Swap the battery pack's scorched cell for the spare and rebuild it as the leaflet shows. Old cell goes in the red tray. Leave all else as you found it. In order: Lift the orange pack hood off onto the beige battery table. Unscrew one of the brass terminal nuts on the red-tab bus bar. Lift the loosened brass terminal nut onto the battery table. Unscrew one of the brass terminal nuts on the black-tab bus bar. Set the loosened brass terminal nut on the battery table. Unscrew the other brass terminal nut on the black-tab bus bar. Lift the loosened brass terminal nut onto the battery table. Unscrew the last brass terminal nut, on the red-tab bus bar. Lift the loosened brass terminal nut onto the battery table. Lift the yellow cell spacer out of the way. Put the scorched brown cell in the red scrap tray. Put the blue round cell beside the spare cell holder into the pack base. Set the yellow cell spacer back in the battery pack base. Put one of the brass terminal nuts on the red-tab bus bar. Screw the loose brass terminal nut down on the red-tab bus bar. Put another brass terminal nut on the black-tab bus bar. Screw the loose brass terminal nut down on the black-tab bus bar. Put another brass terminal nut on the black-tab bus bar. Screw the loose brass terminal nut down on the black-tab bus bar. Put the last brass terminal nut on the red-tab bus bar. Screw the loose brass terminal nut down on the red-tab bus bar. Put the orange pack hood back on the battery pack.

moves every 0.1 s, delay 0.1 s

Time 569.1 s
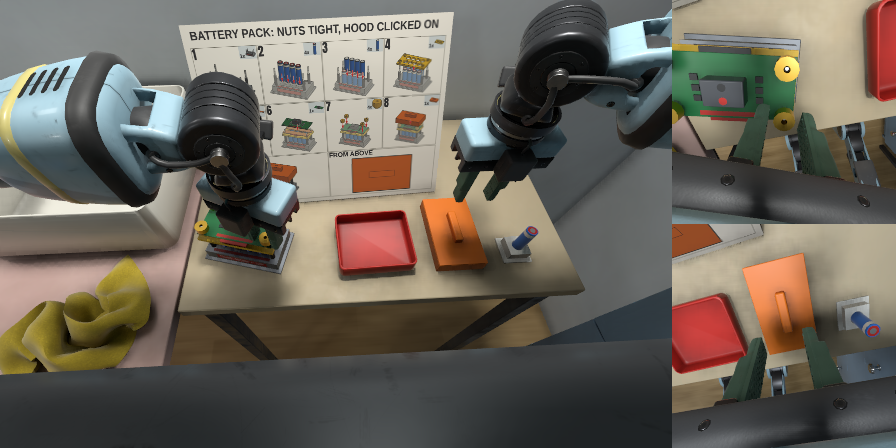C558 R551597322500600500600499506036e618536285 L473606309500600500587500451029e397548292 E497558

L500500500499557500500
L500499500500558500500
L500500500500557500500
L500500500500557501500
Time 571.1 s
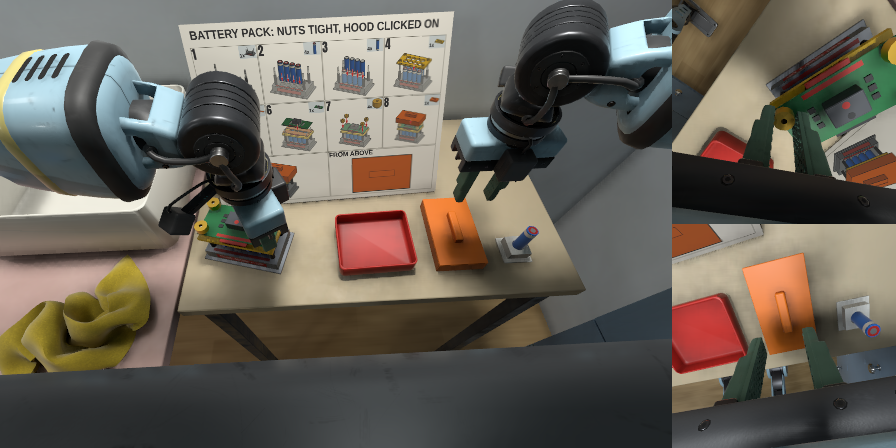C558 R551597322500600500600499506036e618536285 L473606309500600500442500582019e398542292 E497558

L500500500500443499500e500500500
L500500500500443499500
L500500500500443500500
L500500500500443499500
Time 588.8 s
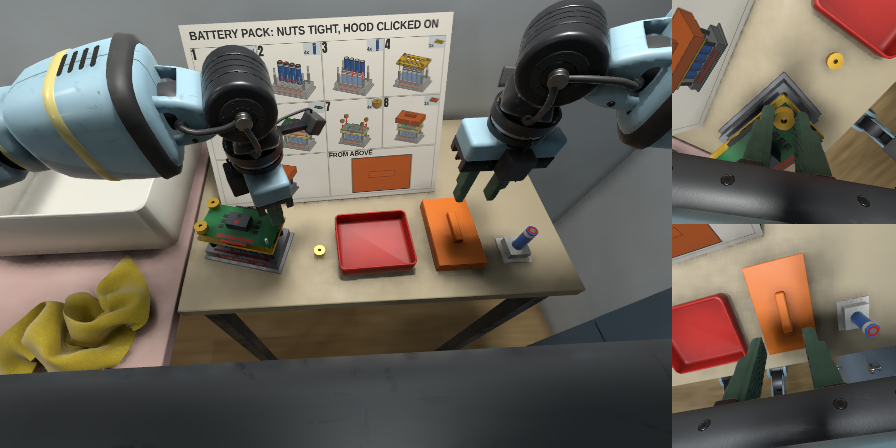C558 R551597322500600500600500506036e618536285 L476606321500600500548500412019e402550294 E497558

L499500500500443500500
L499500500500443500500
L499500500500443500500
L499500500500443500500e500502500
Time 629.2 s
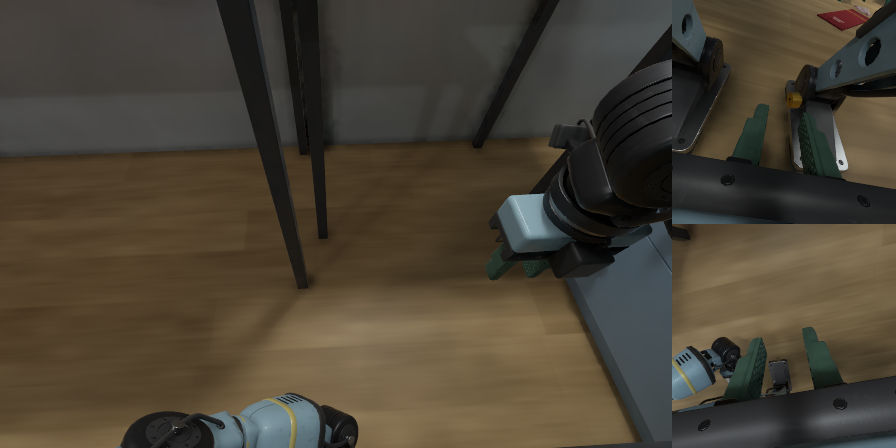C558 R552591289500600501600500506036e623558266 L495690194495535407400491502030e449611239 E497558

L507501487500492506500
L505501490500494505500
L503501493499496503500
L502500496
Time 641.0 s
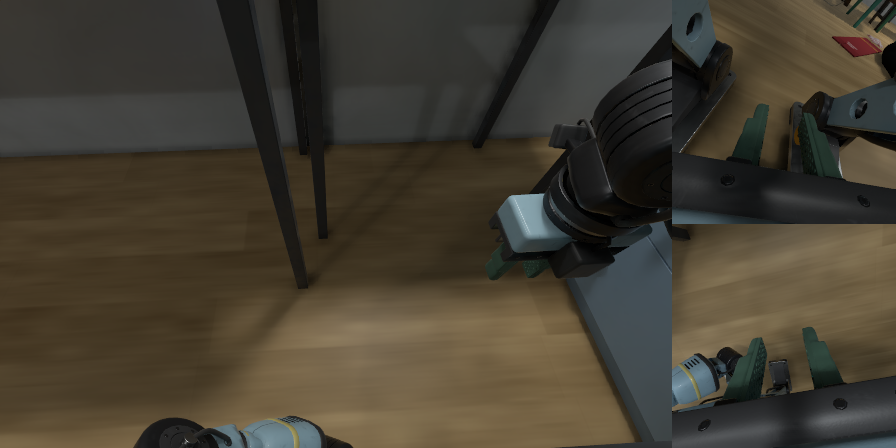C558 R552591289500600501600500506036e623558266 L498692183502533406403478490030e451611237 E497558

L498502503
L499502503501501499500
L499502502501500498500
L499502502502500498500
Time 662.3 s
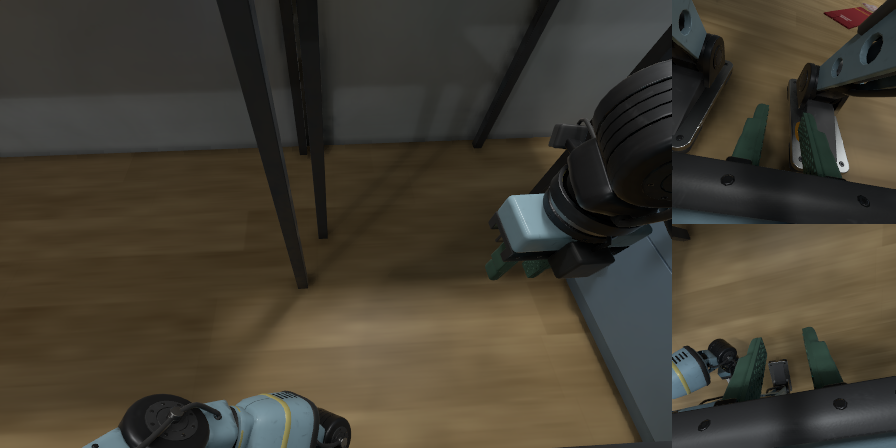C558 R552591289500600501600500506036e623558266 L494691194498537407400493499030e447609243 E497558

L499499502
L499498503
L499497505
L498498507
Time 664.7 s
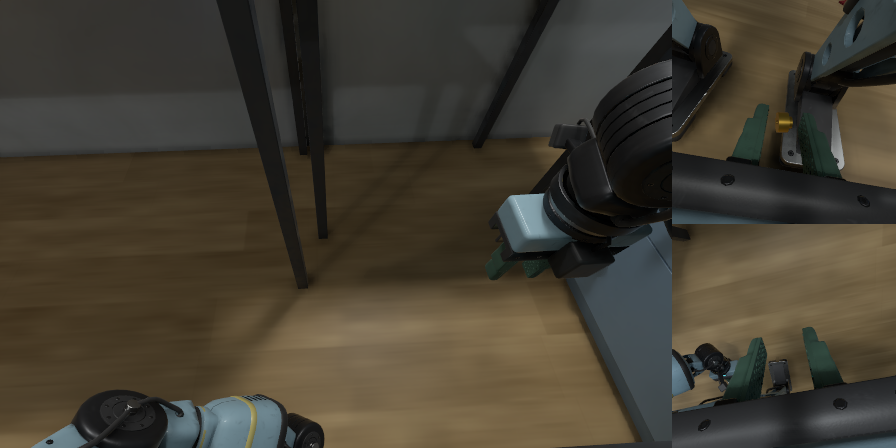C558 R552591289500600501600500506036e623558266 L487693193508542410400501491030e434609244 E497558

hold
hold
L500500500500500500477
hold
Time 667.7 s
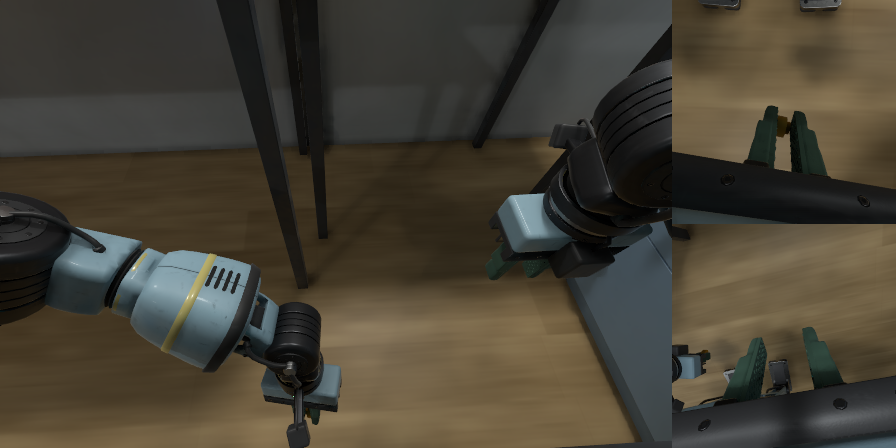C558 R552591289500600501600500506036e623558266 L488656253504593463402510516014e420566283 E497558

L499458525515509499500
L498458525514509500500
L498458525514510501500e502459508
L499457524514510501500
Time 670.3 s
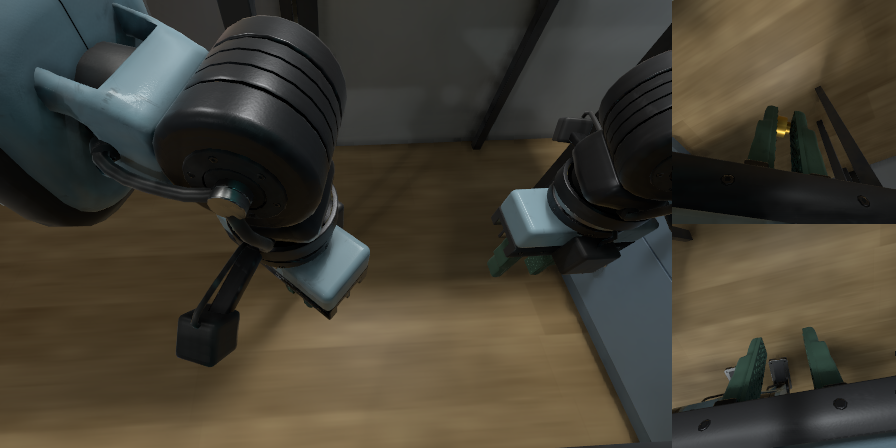C558 R552589289500600501600500506036e622559267 L491581280501600500423500564014e414518287 E497558

R500476500e497483499 L500476500e500488496
R500473500e497481499 L500473500e500486496
R500474500e497480498 L500474500501500500500e500485495
R500478500e498480496 L500479499e500484495
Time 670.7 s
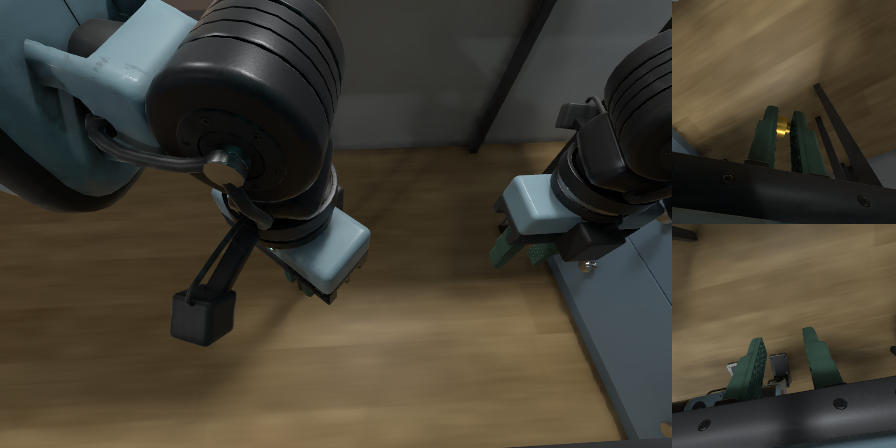C558 R552586291500600501600500506036e620559268 L491578282501600500423500564014e413521287 E497558

R500479500501500500500e499479495 L500479500e500483494
R500478500e499478495 L500478500e500482494
R500478500e498478495 L500478500e500482494
R500479500e498478495 L500479500e500481494
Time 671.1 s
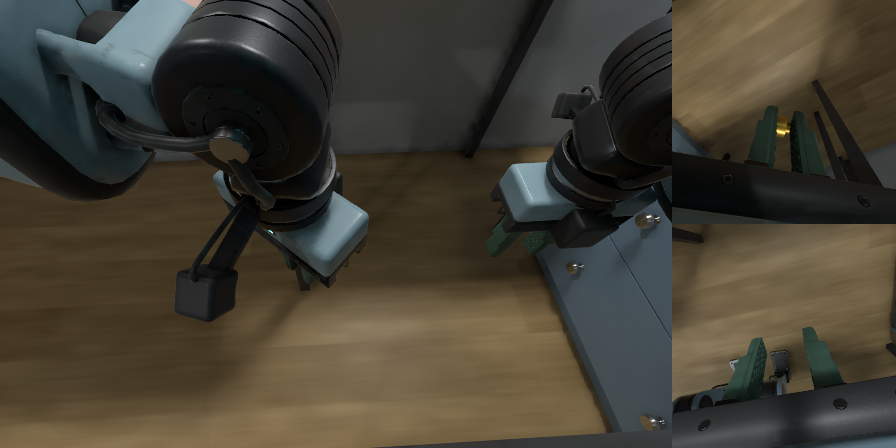C558 R552586295500600502600500506036e619560270 L491578285501600501423500564014e413523288 E497558

R500480500e499478495 L500480500e500481494
R500481500e499479495 L499481500e500482494
R500481500e499479495 L499481500e500483494
R500481500e499479495 L500481500e500483494
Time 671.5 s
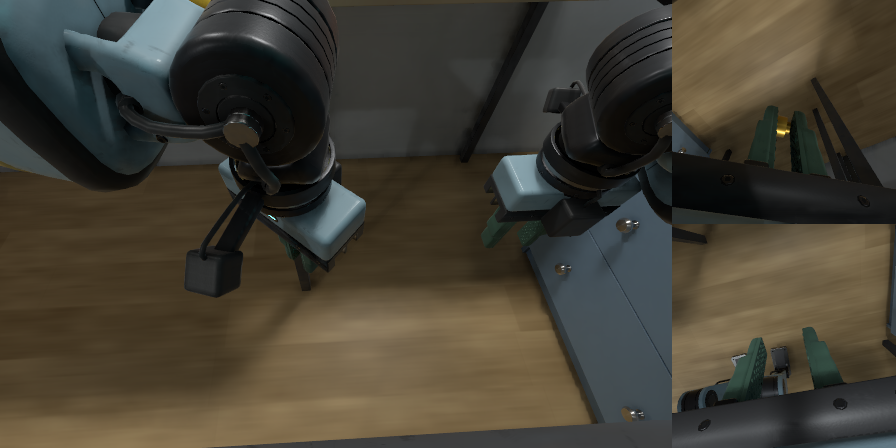C558 R552588298500600501600500506036e619561272 L491579289501600501423500564014e413526289 E497558

R500481500e498480495 L501481500e501482494
R500479500e498479495 L500479500e501481494
R500479500e499477495 L500479500e501480494
R500480500e499478495 L500480500e500481494
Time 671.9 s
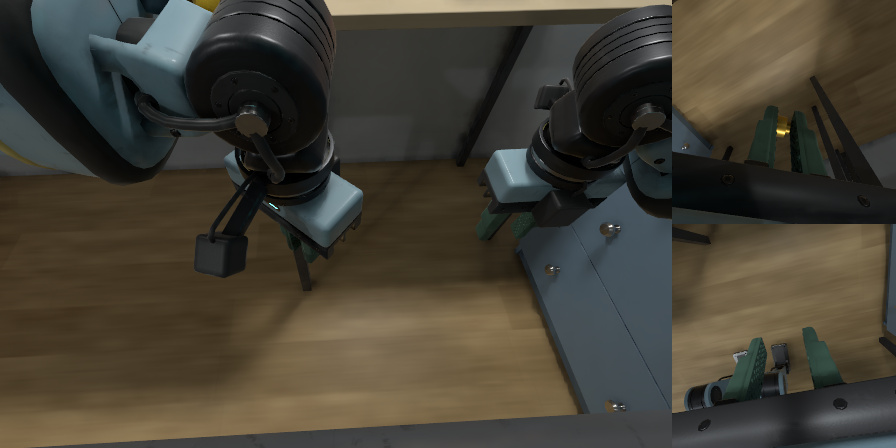C558 R552589302500600501600500506036e618562273 L491581292501600501423500564014e413528290 E497558

R500481500e499479495 L500481500e501481495
R500481500e499479496 L500481501e501481495
R500481500e499480496 L500481501e501482495
R500481500e499480496 L500481500e501482495
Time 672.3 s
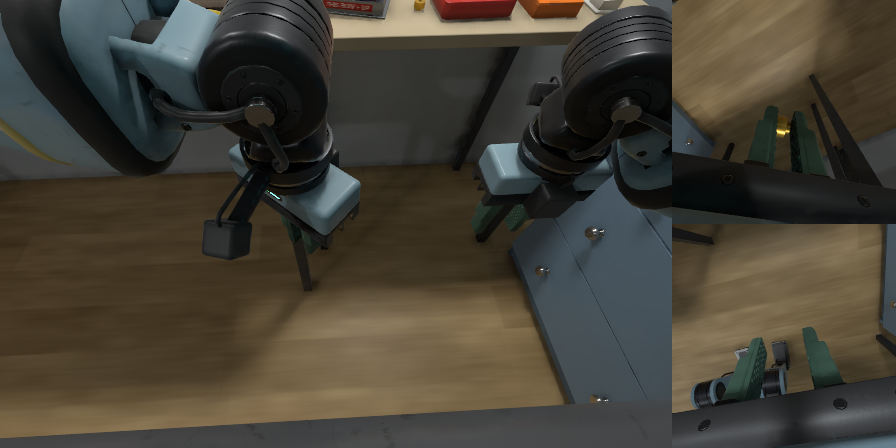C558 R552591306500600501600500506036e617563275 L491583296501600501423500564014e413530292 E497558

R500481500e499479496 L500480500e501482495
R500479500e498479497 L500479500e501481495
R500479501e498479497 L500480500e501481496
R500480501e499479497 L500480500e501481496
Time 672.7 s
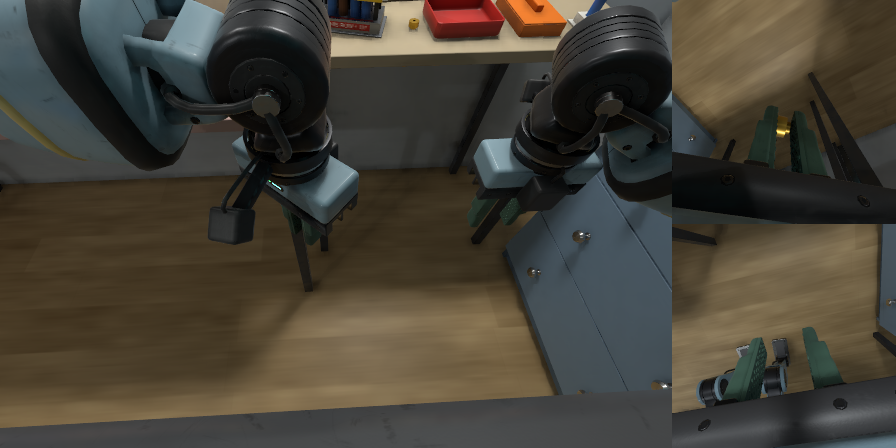C558 R551592309500600501600500506036e616564276 L491584299501600501423500564014e413532293 E497558

R500479500e499479498 L500478500e501481496
R500480500e499480498 L500480500e501482497
R500482500e499481498 L500482500e501483497
R500483500e499482498 L500483501e501484497
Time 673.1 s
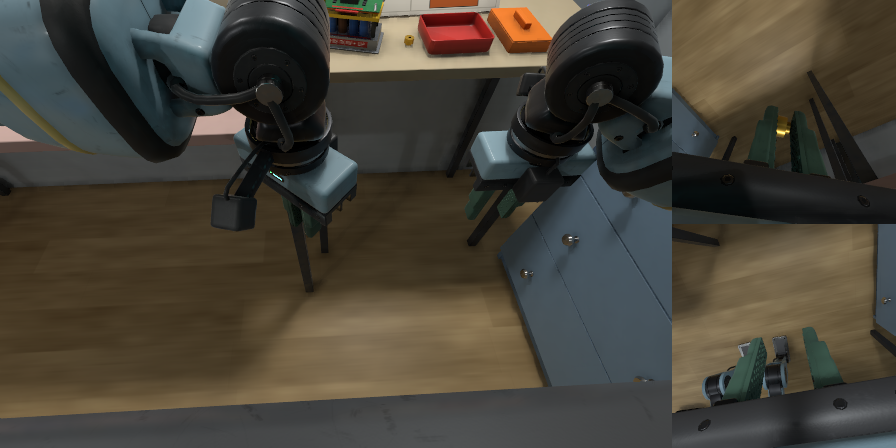C558 R551592312500600501600500506036e616564278 L490584302501600501423500564014e413533294 E497558

R500481500e499482498 L500481500e501484497
R500480500e499481498 L500480500e501483497
R500481500e499480498 L499480500e501482497
R500481500e499480498 L499480500e501482497
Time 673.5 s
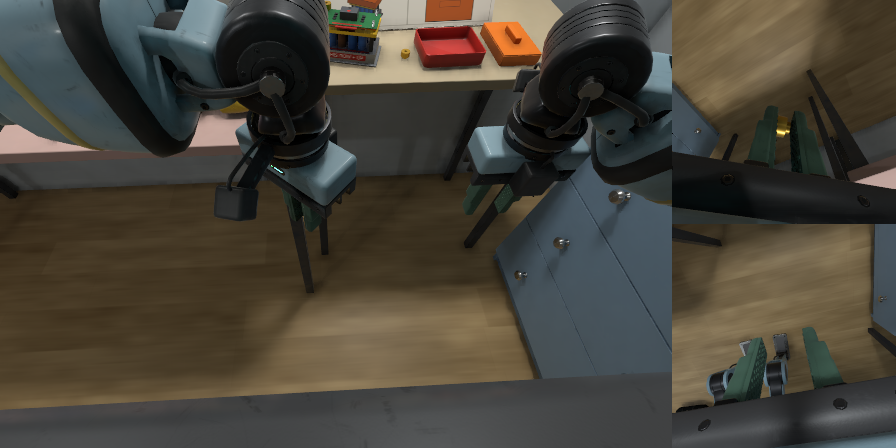C558 R551593314500600502600500506036e615564279 L490584304501600501423500564014e413534295 E497558

R500478500e499479499 L500479501e501481497
R500480500e499480499 L500480501e501482497
R500481500e499481498 L500481500e501483497
R500479500e499479498 L500479500e501482497
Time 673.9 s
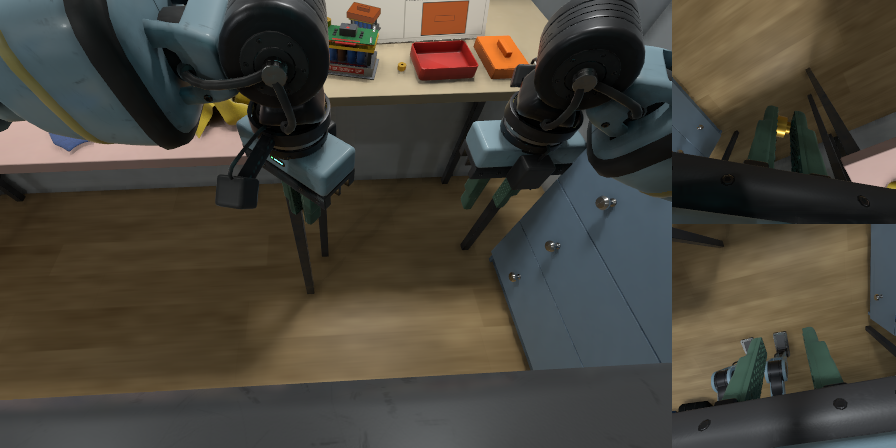C558 R551593316500600501600500506036e615564281 L490584307501600501423500564014e413535296 E497558

R500479500e499478498 L500479500e501481497
R500482500e499480497 L500482499e501483497
R500485500e499481496 L500485500e501484497
R500488500e499483496 L500488500e501486497
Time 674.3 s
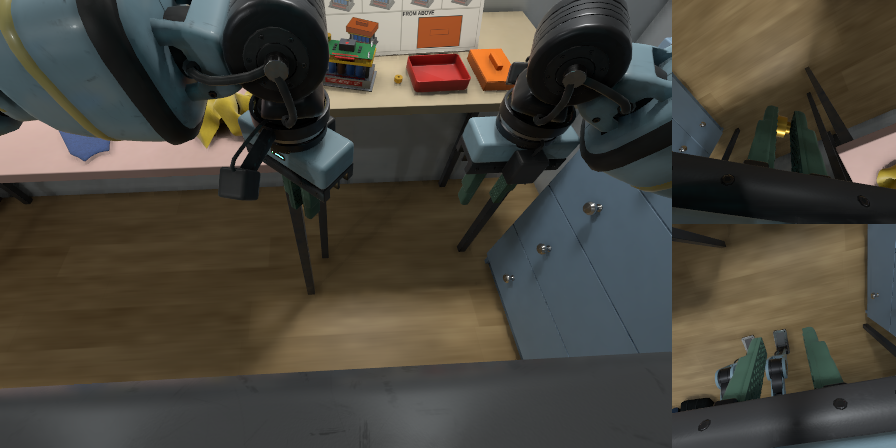C558 R551594319500600501600500506036e614565283 L490585310501600501423500564014e413537297 E497558

R500492500499500500500e499489498 L500492500
R500495500e500495499 L500496500
R500498500 L500498500499500500500e501503500
hold
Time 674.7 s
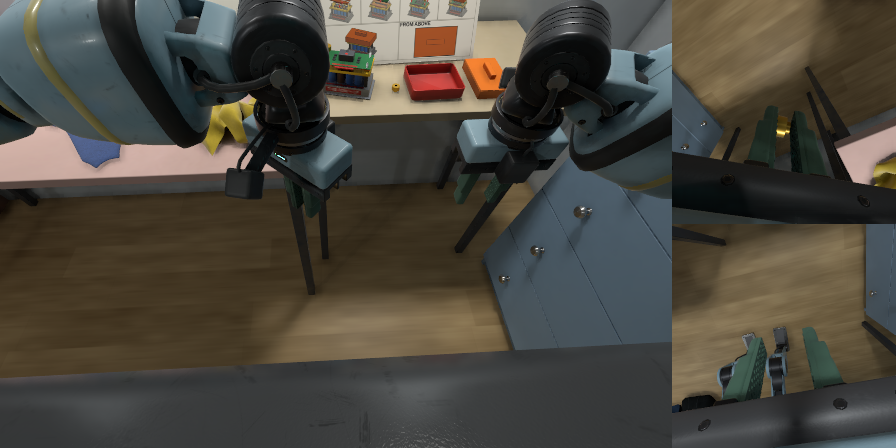C558 R551596321500600500600500506036e614566284 L490588312501600501423500564014e413539298 E497558

hold
R500499500
hold
hold
B504498500
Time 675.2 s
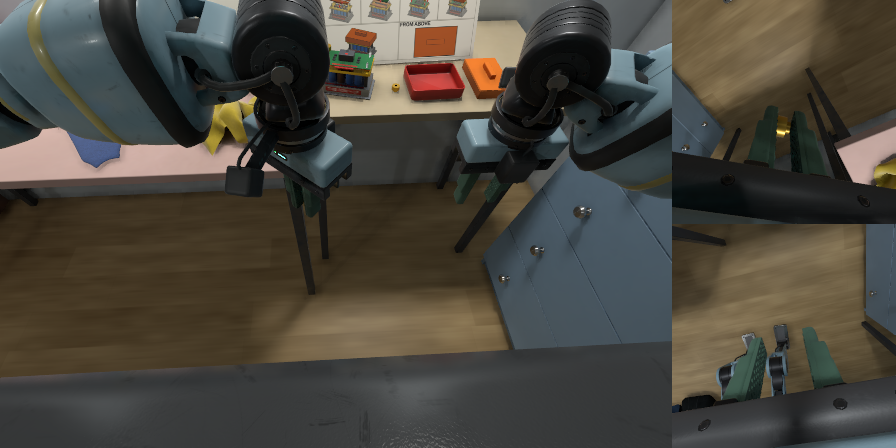C558 R551596321500600501600500506036e614566284 L490588312501600500423501564014e413540298 E497558

B511495500
B520492500
B527488500
B535485500
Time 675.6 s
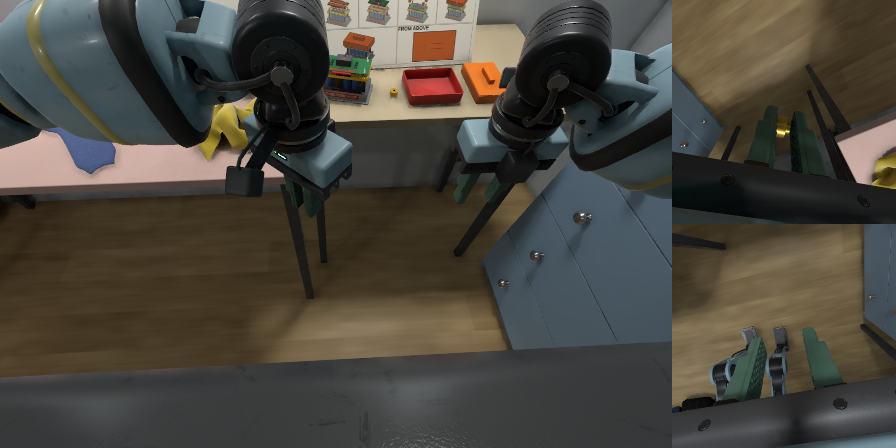C558 R551596321500600501600500506036e613566283 L490588312501600500423500564014e413540297 E497558

B541482501
B547480501
B552478500
B556476500
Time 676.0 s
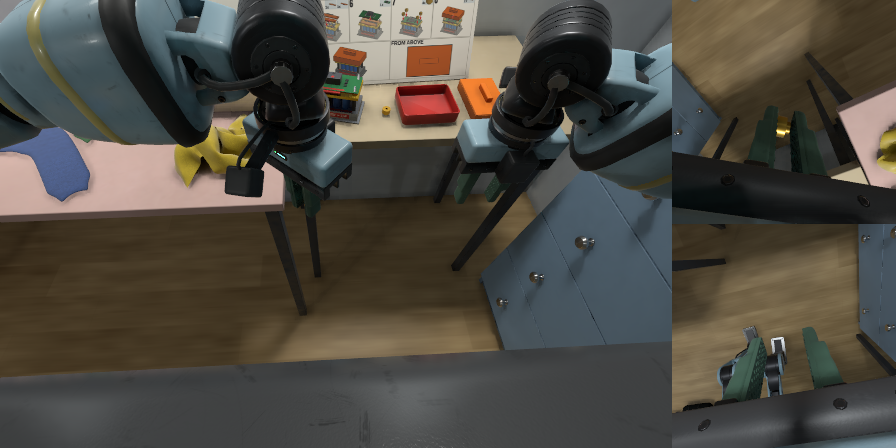C558 R551596321500600501600500506036e613566281 L490588312501600500423500564014e412540296 E497558

B559474501
B562473501
B564472500
B564472500
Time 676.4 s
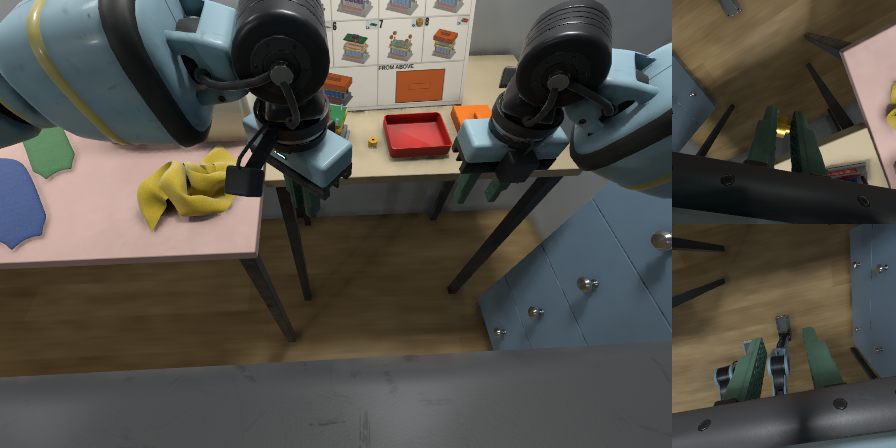C558 R551596321500600501600500506036e612566280 L490588312501600500423500564014e412540295 E497558

B563473501
B562473501
B559474500
B556476500
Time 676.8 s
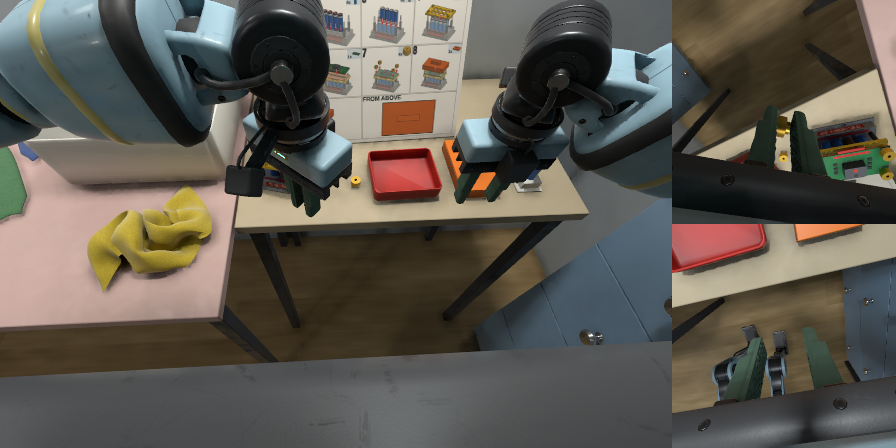C558 R551596321500600501600500506036e612566280 L490588312501600500423501564014e412540295 E497558

B551478500
B546480501
B540483501
B533486500
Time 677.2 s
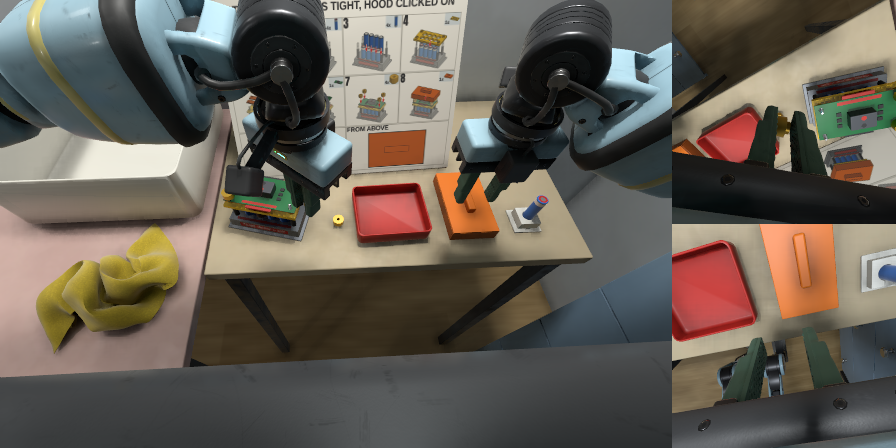C558 R551596321500600500600500506036e613566281 L490588312501600500423501564014e412540296 E497558

B526489500
B518492500
B510495500
hold
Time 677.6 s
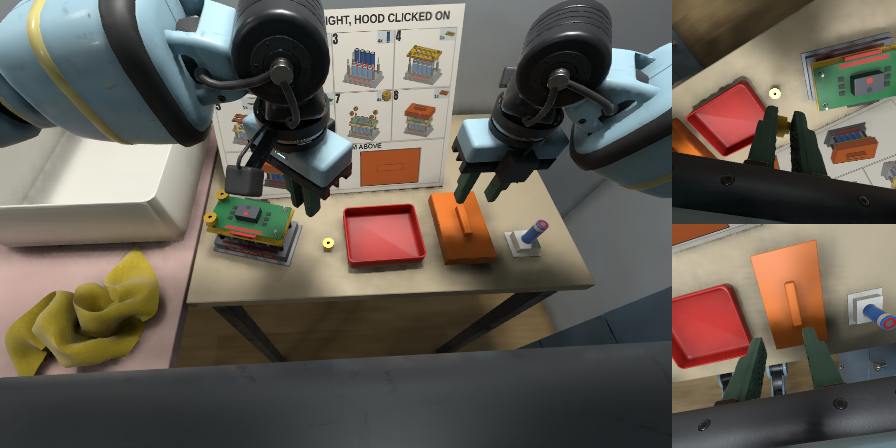C558 R551596321500600500600500506036e613566283 L490588312501600500423501564014e413540297 E497558

hold
hold
hold
hold
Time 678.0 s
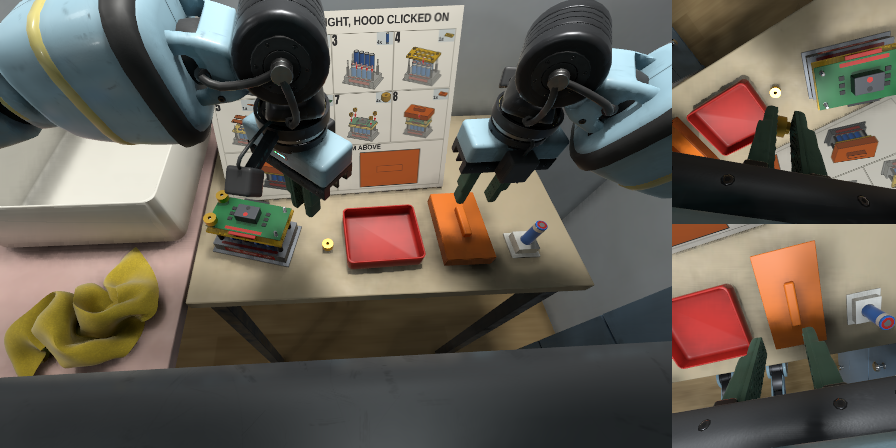C558 R551596321500600501600500506036e614566284 L490588312501600500423500564014e413540298 E497558

hold
hold
L500506493499497501500
L499513486498494502500
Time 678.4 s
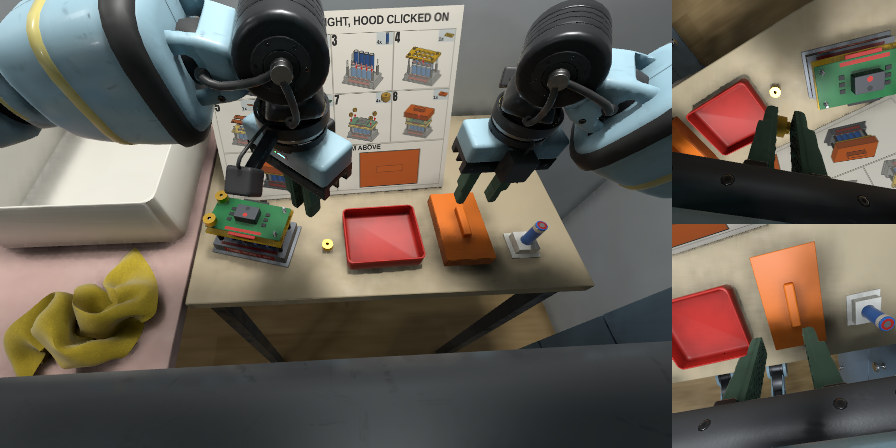C558 R551596321500600501600500506036e614566284 L490588312501600500422500563014e413540298 E497558

L499520478496492503500
L499524474495490503500
L499528477496492502500
L499530485498495502500
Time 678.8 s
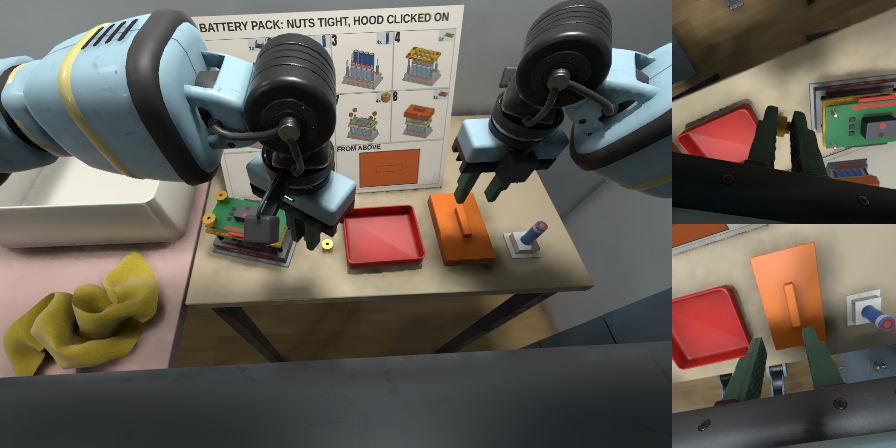C558 R551596321500600501600500506036e614566284 L489597302497600494415500553013e414544298 E497558

L500531493499497501500
L500532498
L500532501
L500531501
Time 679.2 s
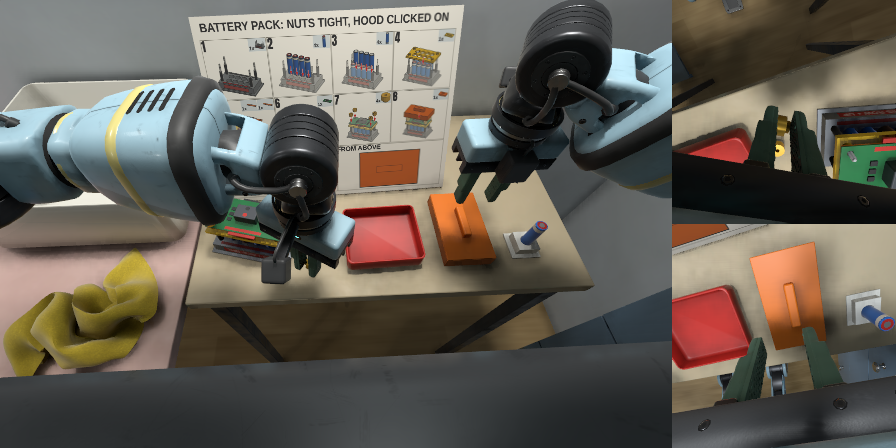C558 R551596321500600501600500506036e614566284 L489611299495600493413500550013e414552298 E497558

L500525500
L500517500
L500509500
hold
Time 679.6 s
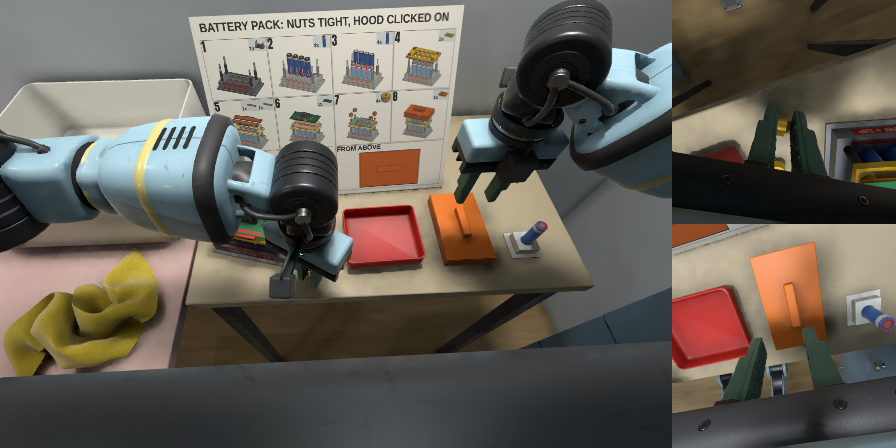C558 R551596321500600501600500506036e614566284 L489621299495600493413500550013e414558297 E497558

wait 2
L500500500
L500501500
L500502500
L500502500
L500503500
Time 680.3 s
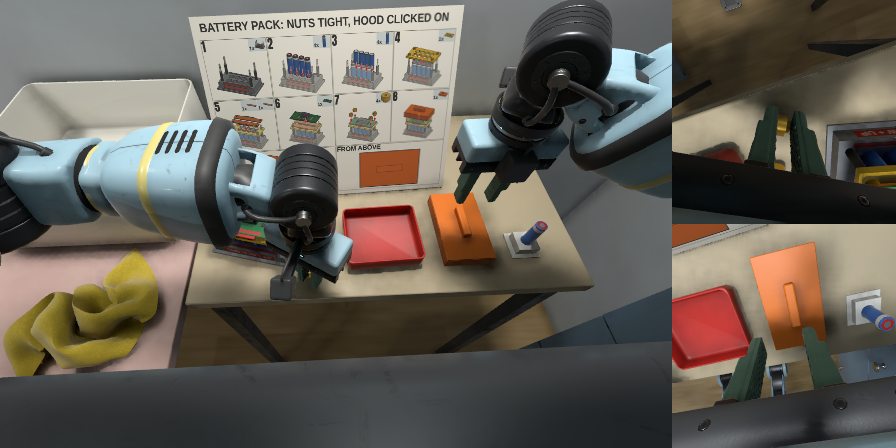C558 R551596321500600501600500506036e614566284 L489622299496600493413500550013e414559296 E497558

L500503500
L500503500
L500500500
hold
hold
